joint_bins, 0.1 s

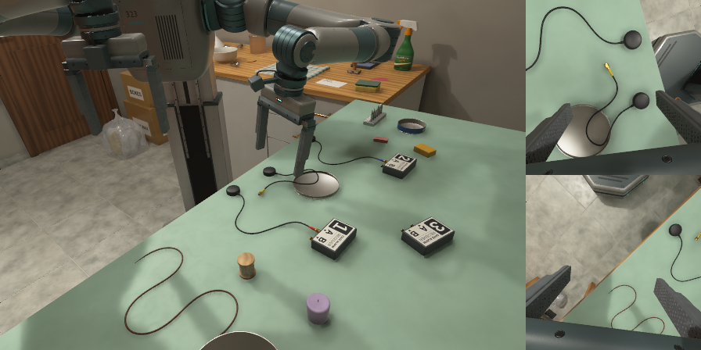R joints 98 4 -84 82 -83 98 -101, 597 83 232, 0 0 -100, 0 100 0, 128. L joints 58 69 -56 120 -90 93 1, 479 369 88, -3 -16 -99, -73 -67 13, 128. Torso joints 760. Camera 1173 390 486, -84 -7 -54, -5 100 -6

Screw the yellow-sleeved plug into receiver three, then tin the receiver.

128 128 128 128 128 128 128 255 136 123 119 127 124 129 144 255 128
